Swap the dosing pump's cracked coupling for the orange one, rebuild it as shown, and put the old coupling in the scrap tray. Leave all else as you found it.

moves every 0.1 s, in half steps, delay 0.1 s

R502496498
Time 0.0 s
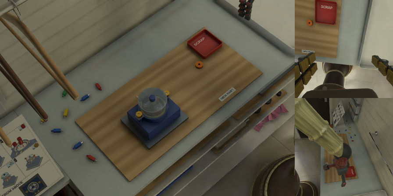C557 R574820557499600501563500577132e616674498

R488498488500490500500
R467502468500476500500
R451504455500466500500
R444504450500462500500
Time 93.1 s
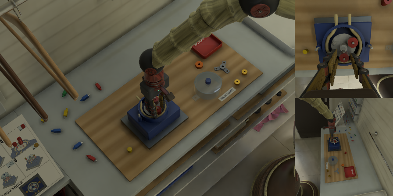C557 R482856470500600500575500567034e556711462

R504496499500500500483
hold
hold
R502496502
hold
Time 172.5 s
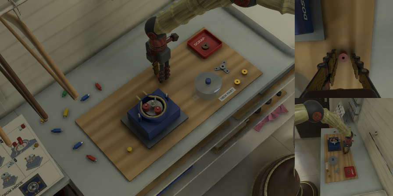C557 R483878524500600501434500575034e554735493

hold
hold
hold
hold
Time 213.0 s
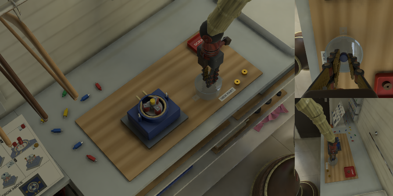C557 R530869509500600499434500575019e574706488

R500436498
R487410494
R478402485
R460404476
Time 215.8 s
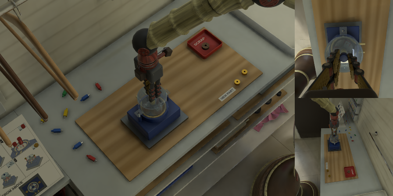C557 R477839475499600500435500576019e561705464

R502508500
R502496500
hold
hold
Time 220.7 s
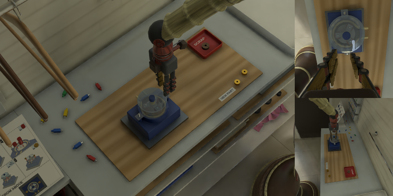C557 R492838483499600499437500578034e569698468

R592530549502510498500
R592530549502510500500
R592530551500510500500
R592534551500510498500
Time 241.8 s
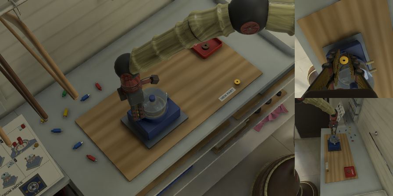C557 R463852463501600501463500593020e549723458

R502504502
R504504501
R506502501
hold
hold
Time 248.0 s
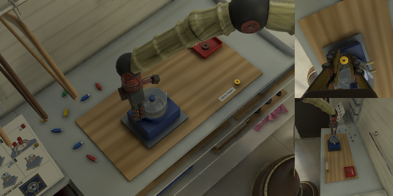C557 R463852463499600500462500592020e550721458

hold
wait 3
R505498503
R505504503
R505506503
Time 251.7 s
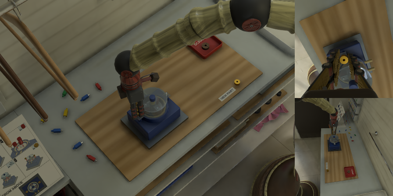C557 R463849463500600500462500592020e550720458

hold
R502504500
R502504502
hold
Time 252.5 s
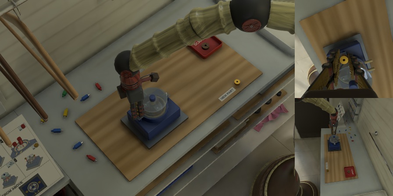C557 R463849463500600500462500593020e550721458

R506502501
hold
hold
R504496499
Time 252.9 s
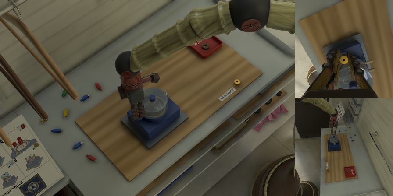C557 R463851463499600500462500593020e550720458

R504500499
R504504499
R504508499
R504506499500502502500
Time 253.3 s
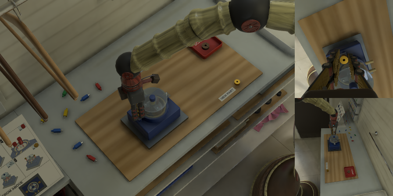C557 R463852463499600500462500592020e550721458

R502506500
R502508500
R504510499
hold
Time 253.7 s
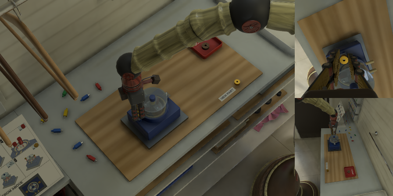C557 R463852463499600500463499593020e550721458

hold
R504510501498498500500
R506508501
R506508501500500500500
R506506501
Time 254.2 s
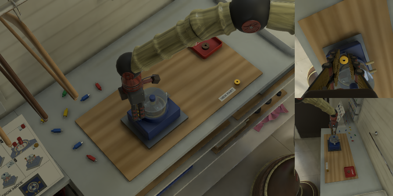C557 R463852463499600499462500593020e550722458

R506504501
hold
hold
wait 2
R504496499
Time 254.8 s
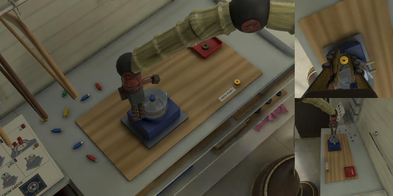C557 R463852463499600500462500593020e550721458

hold
hold
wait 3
R504500501
R504506501
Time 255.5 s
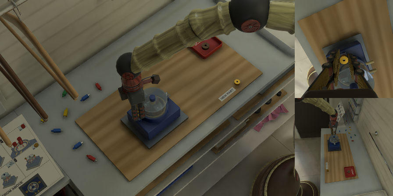C557 R463852463499600500462500593020e550721458

R504508501
R504496499
hold
hold
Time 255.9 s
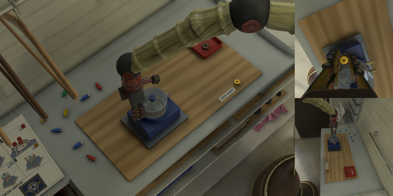C557 R463852463499600500462500593020e550721458

hold
hold
hold
R504482501
R504470501
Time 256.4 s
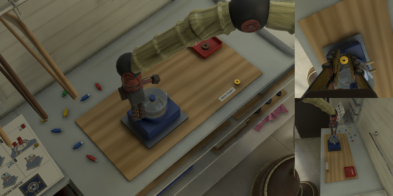C557 R463852463499600500462500593020e550721458

R504466499
hold
hold
hold
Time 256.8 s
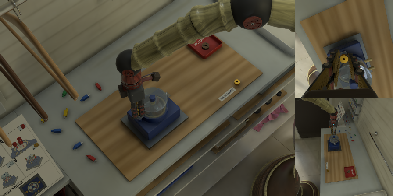C557 R464848463499600500462499593020e552718458

hold
hold
R502498502
R500500502
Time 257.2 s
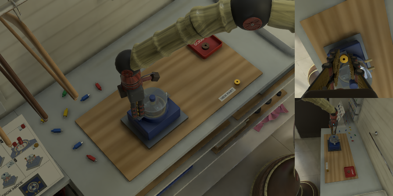C557 R463848463499600500462500593020e551719458

R500502502
hold
R500502500
hold
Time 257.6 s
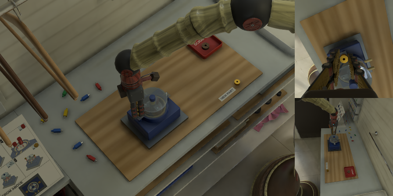C557 R463848463499600500462500593020e551719458

hold
hold
R502502502
hold
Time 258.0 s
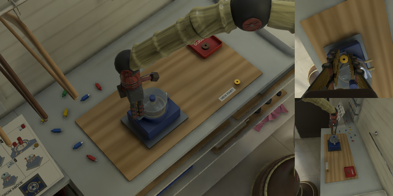C557 R463848463499600500462500593020e551720458

hold
R500498502
R502496500
R502500500
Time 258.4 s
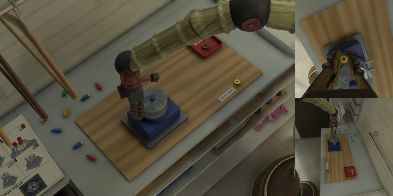C557 R463850463500600500462500593020e550720458

hold
R502502500500500502500
R502500500
R502502500
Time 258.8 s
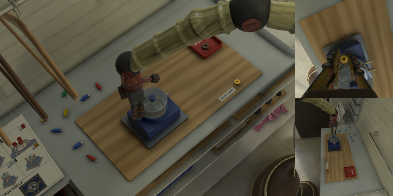C557 R463851463499600500462500593020e550720458

R502500500498500502500
R504502499
R504504499500500502500
hold
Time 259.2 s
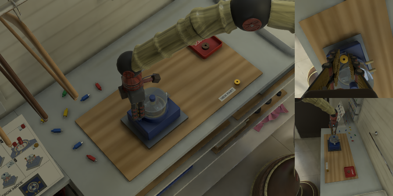C557 R463851463498600499463500593020e551720458

R504506499500500502500
hold
R504508501
hold
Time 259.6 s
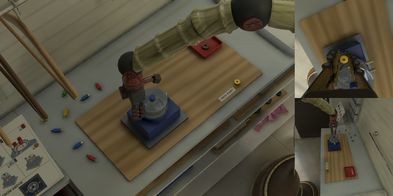C557 R464851463497600500463499593020e551720458

R504506501500500502500
R502496500500500500500
hold
hold
hold
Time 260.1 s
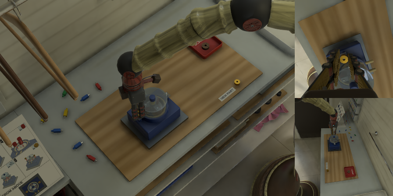C557 R464851463498600500463499593020e551720458

hold
R502496500500500502512
hold
hold
hold
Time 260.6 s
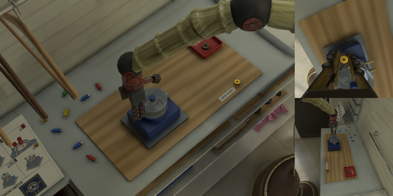C557 R463851463497600500463499593022e551720458

hold
hold
hold
R504496501
hold
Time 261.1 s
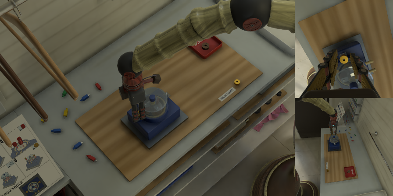C557 R463851463497600500463499593032e551719458

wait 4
R506492499
hold
hold
hold
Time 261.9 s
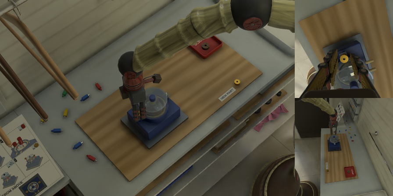C557 R464851463497600500463499593032e551719458

hold
R504464499
R510432502500498500500
R530414514500492500500
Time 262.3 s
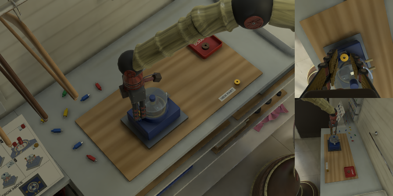C557 R464847463497600500462499593032e552718458

R559428528500486500500
R579454543500484500500
R592484551500484498500
R597508552500482498500
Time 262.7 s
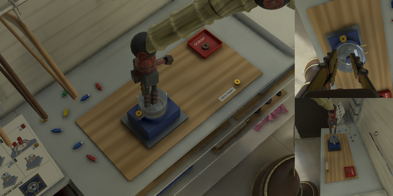C557 R477835470496600500454498589032e562703460

R597520552500482498500
R597526552500484498500
R596528550502484500500
R594530551502482500500
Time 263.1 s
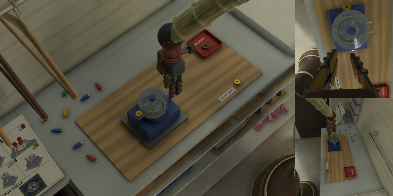C557 R497840481497600499443499582032e571696466

R594534549500482498500
R594538549500484498500
R592540549502484500500
R592542549502482500500
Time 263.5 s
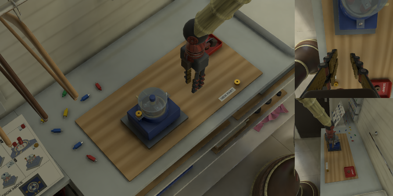C557 R516848492497600499433499574032e577694473

R590542547502482500500
R590544547500484500500
R590544547500484500500
R590548547502484500500
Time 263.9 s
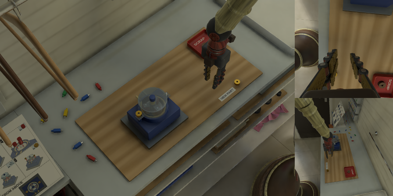C557 R535858502497600499424498565032e581696481

R588550546502482500500
R581550543502484500500
R577550539502486500500
R561544529502488500500
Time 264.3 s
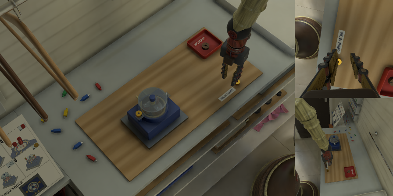C557 R553869512497600499417498555032e585701492

R541534520502490500500
R520518511
hold
hold
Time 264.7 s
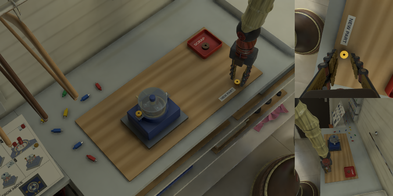C557 R560876516497600499413497550032e587707498

hold
hold
hold
hold
R502498500
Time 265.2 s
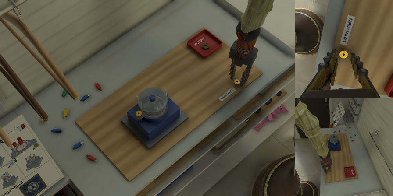C557 R560876516497600500414497550032e586707498

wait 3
R502508502500498500500
R500520502
R502528500500498500500
R502524500
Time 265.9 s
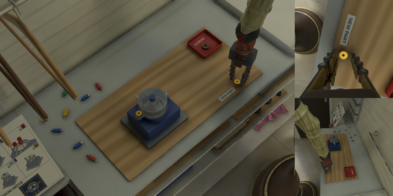C557 R560878516497600500413498549032e585709499

R502512500
R502504500500500500500
hold
hold
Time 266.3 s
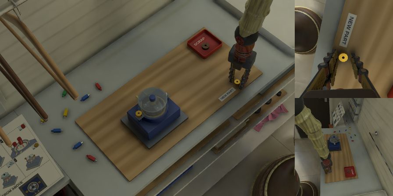C557 R560881516498600500413498549032e584712499

R502502500500500502483
hold
hold
hold
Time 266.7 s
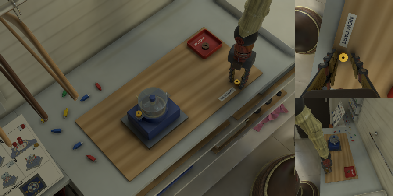C557 R560881516498600500413498549032e583712499

hold
hold
hold
hold
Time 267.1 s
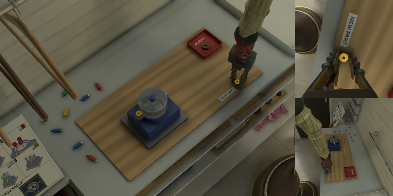C557 R560882515498600500413499549021e583712499

R498502502500498502492
hold
hold
hold
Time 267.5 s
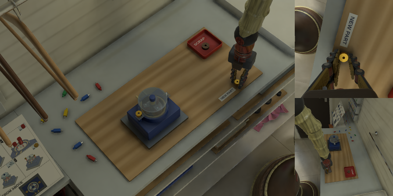C557 R560882515498600500413499549020e583712500

R500502500500500502504
hold
hold
R489476496
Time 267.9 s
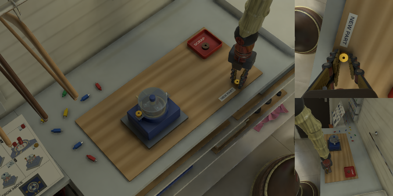C557 R560882516498600500413499549020e583712499

R474450490
R450432479
R433432470
R418434466
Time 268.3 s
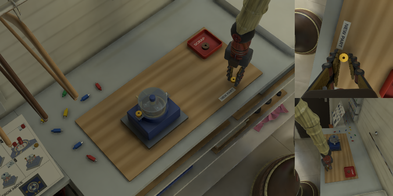C557 R554873513497600500413498549020e584705494

R414436464
R414440464498502500500
R414440464
R414442464
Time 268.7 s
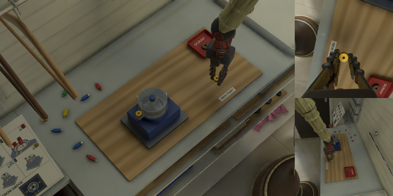C557 R536860506498600500413498549020e581698484

R414444462
R412448463
R410448463
R409452461
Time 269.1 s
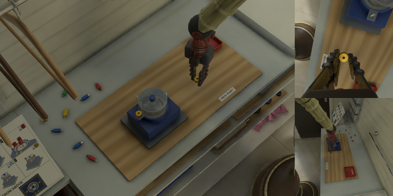C557 R516849498498600500413498549020e577696477

R409460461
R418482466
R431506472500502502500
R459530482
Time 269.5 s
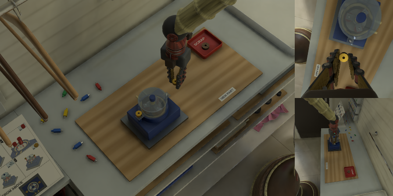C557 R497842489498600500413499549020e570698471

R487536494
R504524499
hold
hold
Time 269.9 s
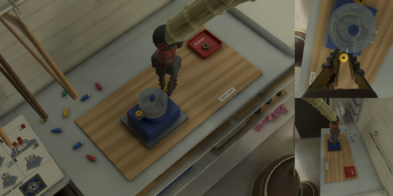C557 R491849487498600500414498550020e565704471

hold
hold
R500500500
R498500498
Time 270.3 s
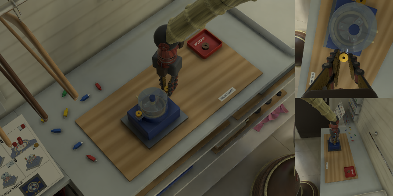C557 R491848487497600500413498550020e565704471

R498500498
R500500498
R502504498
R502506500
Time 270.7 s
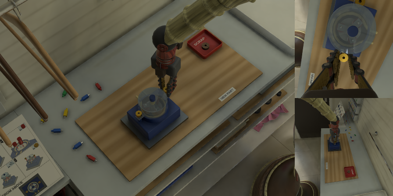C557 R490849487498600500413498550020e565705471

R502508500
R502506500
R502506500
R502506502
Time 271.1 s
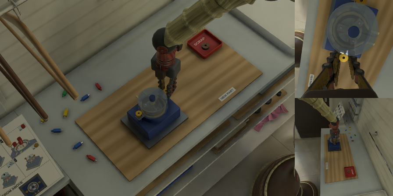C557 R490852487498600500413498550020e564707471

R502506502
R502506500
hold
hold
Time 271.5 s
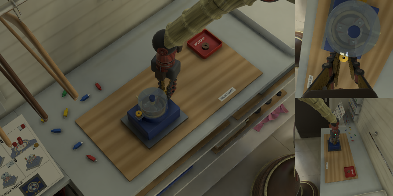C557 R490854487498600500413499550020e563708471

hold
R502496500500500500540
R502496500500500500540
R502496500500500502540
R502496500500500502540
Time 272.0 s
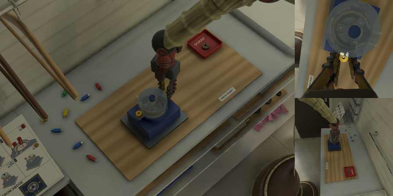C557 R490854487498600500414499550021e562708471

R506498501500500500540
R504496501500500500540
R504496501500500500540
R502496500500500500540
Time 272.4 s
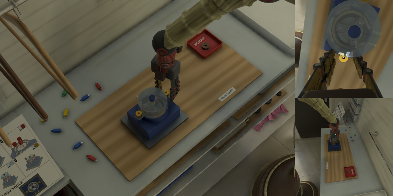C557 R490854487498600500414498550051e563708471

R504496499500500500540
R502496500500500500540
R504496499500500500540
R502496500500500500540
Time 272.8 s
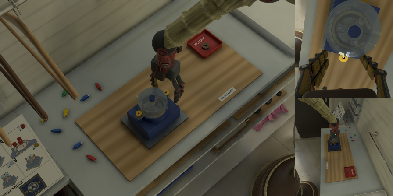C557 R490854487498600500414498550087e563708471

R504496499500500500536
hold
hold
R502498502
